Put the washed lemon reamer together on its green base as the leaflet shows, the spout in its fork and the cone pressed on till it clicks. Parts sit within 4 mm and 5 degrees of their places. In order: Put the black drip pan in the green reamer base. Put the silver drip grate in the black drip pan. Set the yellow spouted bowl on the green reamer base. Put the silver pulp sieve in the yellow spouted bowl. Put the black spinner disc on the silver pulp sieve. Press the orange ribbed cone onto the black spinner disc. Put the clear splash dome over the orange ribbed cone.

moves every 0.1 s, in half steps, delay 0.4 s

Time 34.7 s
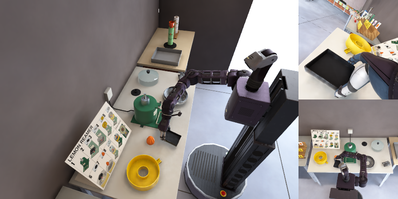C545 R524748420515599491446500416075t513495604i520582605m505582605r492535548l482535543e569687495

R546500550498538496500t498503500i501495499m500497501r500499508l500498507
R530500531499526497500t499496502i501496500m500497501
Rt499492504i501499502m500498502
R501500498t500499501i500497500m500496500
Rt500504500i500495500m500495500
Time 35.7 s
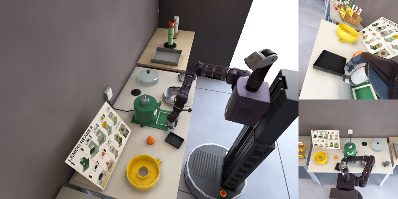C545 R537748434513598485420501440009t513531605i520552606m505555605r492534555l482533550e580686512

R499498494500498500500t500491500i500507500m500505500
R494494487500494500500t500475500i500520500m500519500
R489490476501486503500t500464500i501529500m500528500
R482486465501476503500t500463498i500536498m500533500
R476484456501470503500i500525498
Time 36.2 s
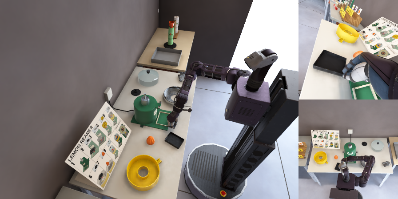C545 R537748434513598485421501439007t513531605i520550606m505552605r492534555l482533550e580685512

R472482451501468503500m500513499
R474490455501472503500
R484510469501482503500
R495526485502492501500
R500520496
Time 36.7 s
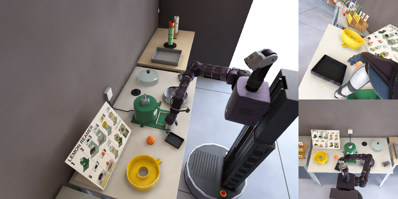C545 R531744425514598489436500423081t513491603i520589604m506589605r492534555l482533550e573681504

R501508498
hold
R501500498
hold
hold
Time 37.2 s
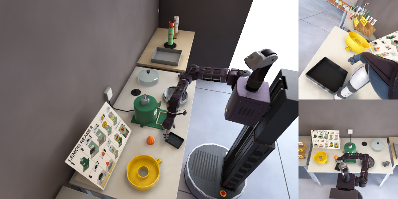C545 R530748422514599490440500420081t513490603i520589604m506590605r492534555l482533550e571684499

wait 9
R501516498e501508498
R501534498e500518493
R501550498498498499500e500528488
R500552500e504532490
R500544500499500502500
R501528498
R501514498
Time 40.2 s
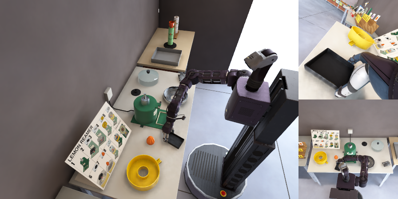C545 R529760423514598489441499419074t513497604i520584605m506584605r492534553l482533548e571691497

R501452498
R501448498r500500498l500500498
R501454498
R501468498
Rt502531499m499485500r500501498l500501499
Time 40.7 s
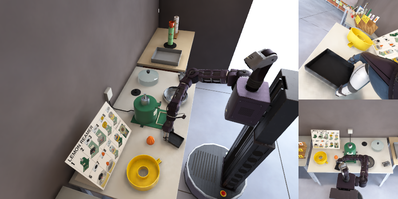C545 R529754422513598489441499419074t512497604i520584605m506585605r492534551l483533546e571688498

R502496497
hold
hold
R507498507501506498500t503531499r499501499l500501499
R516500520501512498500e509484522
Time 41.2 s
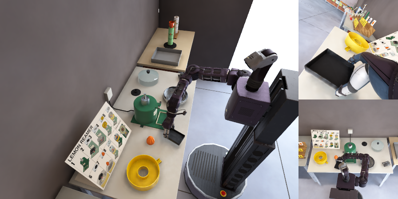C545 R529748422514598489441499419075t513497604i520584605m505584605r492535548l482533544e571684499

R525500535500522500500
R535500546498530499500
R541498552498534499500
R543500555498536499500
R542500557498538499500
R539500558499540497500t501531499m500486500r500501499
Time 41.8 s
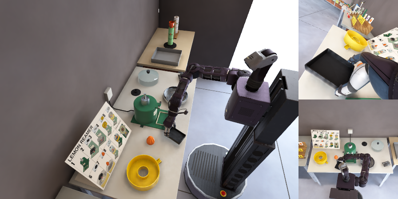C545 R533748427513598488433500426075t514497604i520584605m505584605r491535548l482535543e574682506

R530498557499540497500
R520500555500540500500
R507502552500538500500
R496502552499538497500
R482500550499538497500e524502518
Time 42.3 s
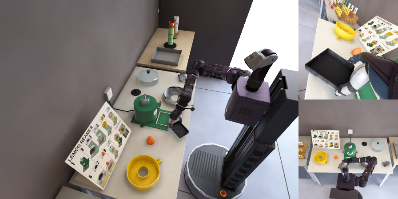C545 R543748442509598483412500452075t514497604i520584605m505584605r491536547l482535543e589689521

R471500550500538500500e515502510
R459500550500538500500t500531498l500501500e507500504
R453500548498540499500
R449500548498540499500
R449500548501538498500
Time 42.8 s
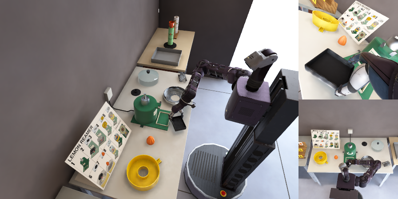C545 R542748455504598480401500483075t514497604i520584605m505584605r491536547l482535543e597691526

R451506545501536498500
R456512536500532500500
R472526522500520500500
R489532510e497512493
R500526500
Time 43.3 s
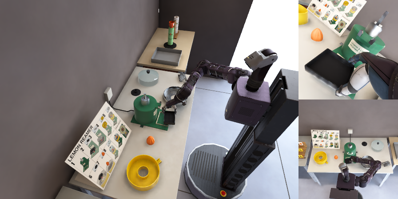C545 R530748468498598479401502517074t512498604i520584605m505585605r491536547l482535543e596693525

hold
hold
hold
R500506496502502504500
R502514494504504505500
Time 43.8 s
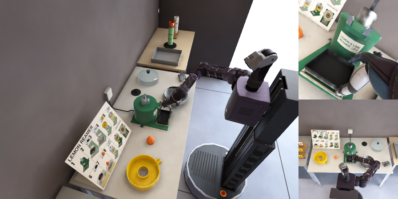C545 R525754472496598479404502528074t512498604i520584605m505585605r491536547l482535543e595695523

R502518494
R501518498
Rt502531499
R501504498
hold
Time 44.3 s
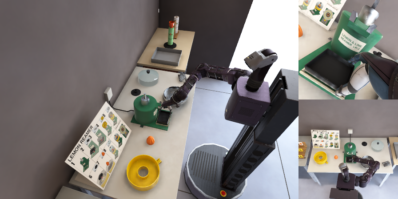C545 R525757472494598481405500530074t512498604i520584605m505585605r491536547l482535543e595698522

hold
Rt501516501i499491501m500493500
Rt500501500i500500501m500500501
Rt500498500i500502500m500502500
Rt500497500i500502500m500503500
hold
Rm500501500
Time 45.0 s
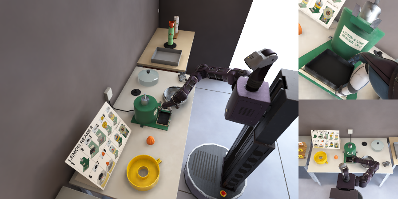C545 R525758472494598481405500530077t512496604i520586605m505586605r491536547l482535543e595698522

R501490498m500499500
R501476498
R509460496t500499500r500500501l500500501
R521448492i500499500m500499500r500499504l500498502
R532448490r500497504l501498505
R536462487r500499504l500499503
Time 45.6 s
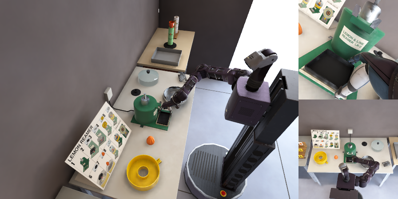C545 R525756472494598481405500530081t512494604i520588605m506587605r491536547l482535543e595698522

R528478489r500500502e507484511
R514490492r500500502l500500501e501490506
hold
Rr500500502l500500501
Rr500500502l500500501
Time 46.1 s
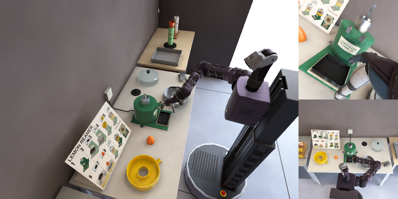C545 R531747470493598481405499530081t512493604i520586605m505586605r491534551l482534547e597693526

R502498501t500506500i500493500m500494500r500500502l501499502
R507498516500506500500t500513500i500486500m500488500l501499502
R513498536497512501500t500512500i500487500m500488500
R522498563496518502500t500511500i500488500m500488500
R529496585494524501500t500513500i500487500m500488500
R534496600494528501500t500513500i500488500m500488500e578480542
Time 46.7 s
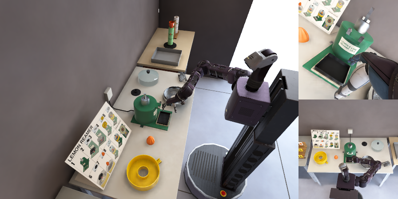C545 R532746470493598481405500530074t512496605i520582605m505583605r492534555l482533549e598693526

R536496605494532501500t500512500i500489500m500488500
R537496611494534501500t500505500i500495500m500495500
R537496611494534501500t500503500i500497500m500495500
R537496611494532501500t501500500m500499500
R537494611494532501500t501508498i499495499m500495498r500500499l500500499
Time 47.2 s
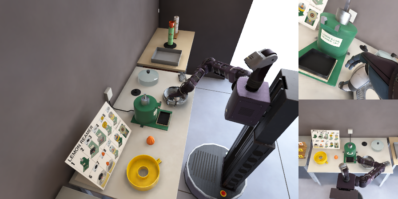C545 R538745489488597478412500547034t512516605i520561605m505563605r492534555l482533550e614690535

R538496609494532501500t500502500i500499500m500499500r500500501l501500500e565470513
R538496609494532501500t500508498i499497499m500496499r500500499l500500499
R537494611493534500500t499498501i500502501m500501501r500500501l500500501
R537494611493532500500
R537496611494532501500
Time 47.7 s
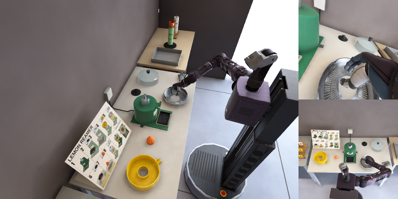C545 R547744517481595477429502570020t513523604i520555605m505556604r492534555l482533550e633684540

R537496611494534501500
R537496611494534501500
R535494609496532500500
R535494609496532500500
R537494611494534501500
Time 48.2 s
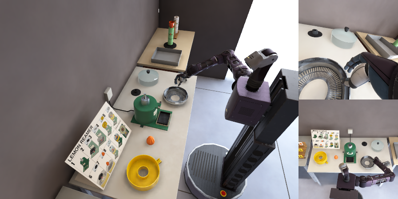C545 R556743545474594478451507587022t512522605i520557606m505557605r492534556l482533550e645680541

R537496611494534501500
R536496608494532501500
R533498601494530501500
R530500592496528502500e472502504
R521516560497520501500
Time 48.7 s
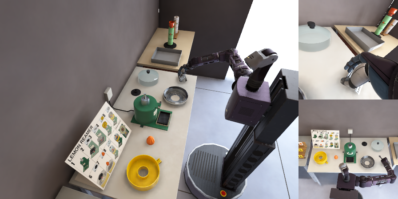C545 R566742576466592481480512597022t512522605i520557606m505557605r492534556l482533550e648679541

R509528527
R503524507
R500510500503500499500
hold
hold
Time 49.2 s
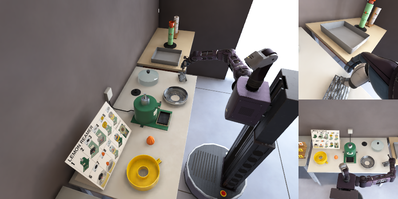C545 R572744595462591484499517599022t512522605i520557606m505557605r492534556l482533550e642680541

hold
R500514496500502500500
R500530493500504500500
R499544494
R500546496501502498500
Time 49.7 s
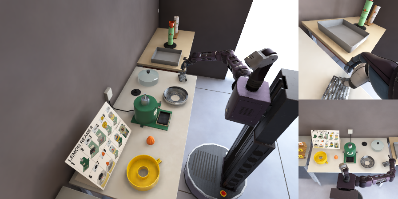C545 R573746595463592485499516599022t512522605i520557606m505557605r492534556l482533550e642681541

R499538497
R499524497
R499512497
hold
hold
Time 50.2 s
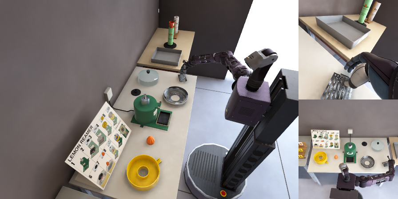C545 R573755595463592486501516599022t512522605i520557606m505557605r492534556l482533550e639684540

hold
hold
hold
R499496497
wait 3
Rt500506500i500494500m500495500
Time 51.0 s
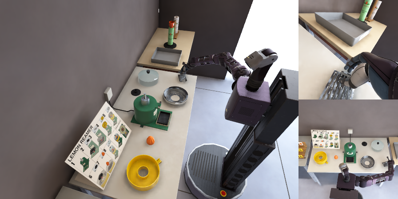C545 R572758595463592486501515599022t512522605i520557606m505557605r492534556l482533550e638685540

hold
Rt500506500i500493500m500495500
Rt500505500i500493500m500495500
Rt500505500i500493500m500495500
Rt500505500i500493499m500495500
Rt500506500i500495499m500494500
Rt500505500i500498499m500494500
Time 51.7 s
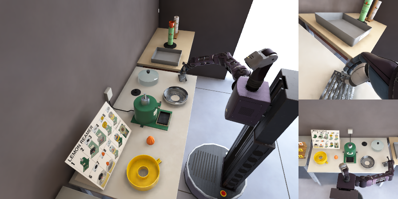C545 R572757595463592486501515599009t512529605i520549606m505551605r492534556l482533550e638685540

R499490497t501510497i498494498m499496498r500500499l500500499
R499478497t504527486i496486494m499489492r500500498l500500498
R499464497t507539473i494479489m498482487l501500498
R501450498t508541469i494478487m497480486r500500498l501500498
R501446498t509542469i493478487m496479486r500500498l501501498
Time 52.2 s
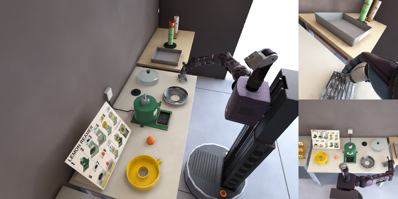C545 R572757595463592486501515599000t512532606i520544606m506546607r492534556l482533550e638685540

R502452497t510541470i494479488r500500498
R499468497r500500498l500500498
R499484497r500500498l500500498
R499494497
Rr500500498l500500498
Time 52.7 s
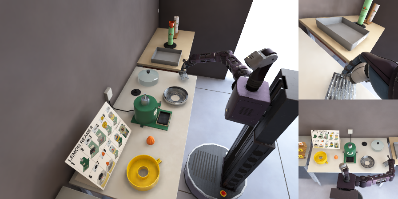C545 R572747595463592486501515599000t510534604i520541605m506545605r492534552l483533547e642681541

hold
R501494498t511541470r500500498l500501498
R501484498
R501470498
R500456496r500501499l500501499
R500448496
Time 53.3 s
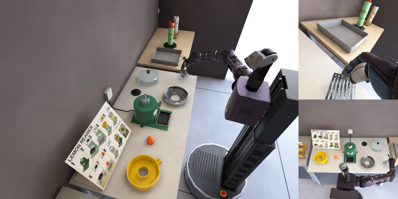C545 R572745595463592486501515599000t510534604i519541605m506545605r492534549l482533544e642680541

R501448498
R499460497
R499476497t512541469m498478485r500501499
hold
hold
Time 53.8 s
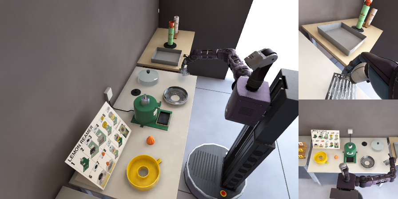C545 R572736595463592487501515599000t510534604i519541605m506545605r492535548l482535543e645677541

hold
hold
hold
hold
hold
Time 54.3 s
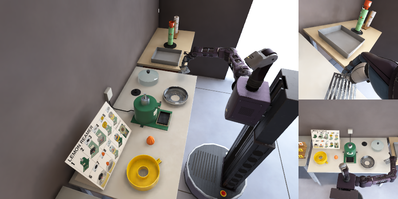C545 R572732595463592486501515599000t511534604i519542605m505545605r492536547l482535542e645677541

B500502500
B499508500
R500498496 B499516500
B498525500
B497534500
B496541500
B496548500
B495554501
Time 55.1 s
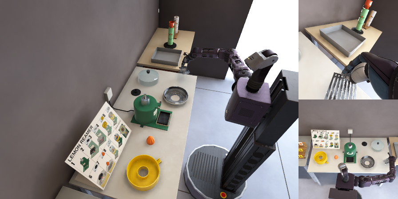C545 R570733587463592486501515599000t511534604i519542605m505545605r492536547l482535542e644677535

B495559501
B495563500
B494567500
B494569500
B494570501
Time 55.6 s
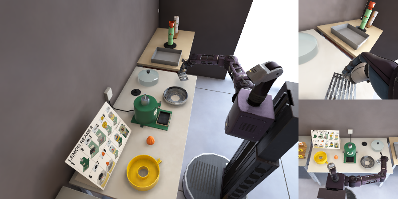C545 R563733563463592486501515599000t511534604i520542605m505545605r492536547l482535542e636677509

Rt513541469 B494571500
B494570500
B495566500
B495564501
B495559501
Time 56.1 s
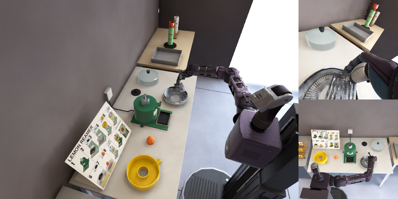C545 R551733523463592486501515599000t511534604i520542605m505545605r492536547l482535542e625677473

B495554500
B495549500
B496541500
B497533500
B498525500
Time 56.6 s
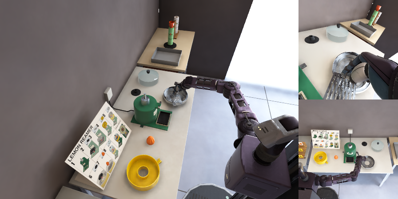C545 R542733494463592486501515599000t512534604i520542605m505545605r492536547l482535542e615677441

B499517500
B500508500
hold
hold
hold
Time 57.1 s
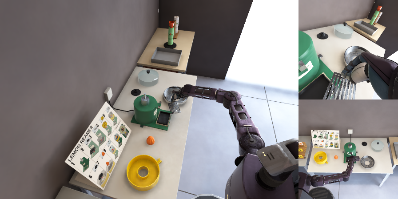C545 R537733478463592486501515599000t512534604i520542605m505545605r492536547l482535542e610677425

hold
hold
hold
hold
R496500495500506500500
